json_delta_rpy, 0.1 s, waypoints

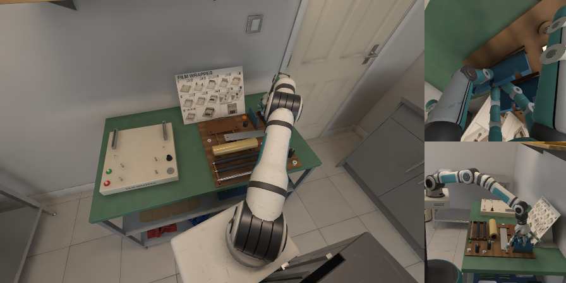R 618 -530 80, 20 -4 -98, 21 98 0, 22, tips 0 -19 147, 111 -36 131, 11 15 146, -11 15 147, -112 -36 130. Base. Camera 11 149 819, 57 -29 -77, -45 -89 0

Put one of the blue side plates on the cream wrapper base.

{"arm": {"position": {"x": 3.7, "y": -1.1, "z": -15.7}, "rotation": {"roll": -0.3, "pitch": -0.3, "yaw": 0.5}, "grip": 0.13, "thumb": {"thumb_x": 0.0, "thumb_y": 0.3, "thumb_z": -0.3}, "index": {"index_x": 2.4, "index_y": -0.7, "index_z": -2.4}, "middle": {"middle_x": 0.3, "middle_y": 0.2, "middle_z": 0.2}, "ring": {"ring_x": 0.3, "ring_y": 0.1, "ring_z": -0.4}, "little": {"little_x": -1.8, "little_y": -0.5, "little_z": -1.9}}, "base": {"forward": -0.1, "left": 0.0, "turn_left": 0.0}}
